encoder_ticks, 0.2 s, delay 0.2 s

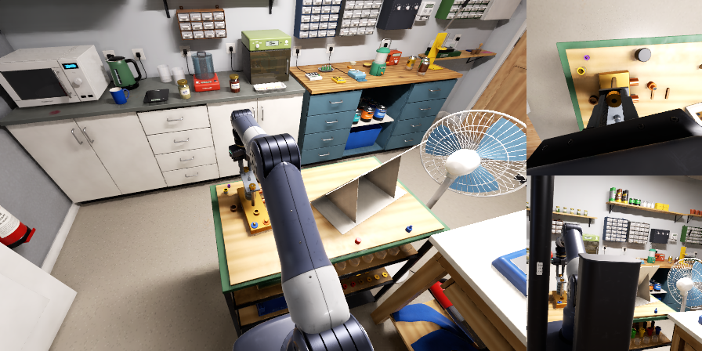R joints -2 65 34 0 81 168, 706 28 161, 0 0 -100, 24 -97 0, 25. Torso joints 578. Base. Camera 22 132 759, 71 -19 -68, -25 -97 0
2020,2787,2429,2048,2974,3963,25,578,0,0,2048

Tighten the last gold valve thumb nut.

2020,2788,2429,2047,2974,3956,40,578,0,0,2048
